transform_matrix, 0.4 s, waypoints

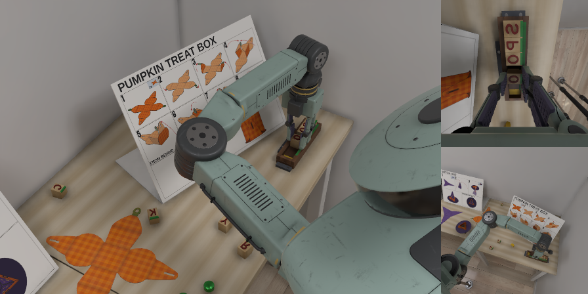R 662 -304 48, 0 0 -100, -93 -36 0, 27. Base. Camera -75 479 1021, 58 -43 -69, -59 -80 0
matrix: 0.362 -0.932 -0.001 0.662 -0.932 -0.362 -0.001 -0.304 0.001 0.001 -1.000 0.048; gripper: 0.027
base: 0.000 0.000 0.000

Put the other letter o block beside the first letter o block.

matrix: 0.366 -0.931 0.000 0.665 -0.931 -0.366 -0.001 -0.311 0.000 0.001 -1.000 0.045; gripper: 0.022
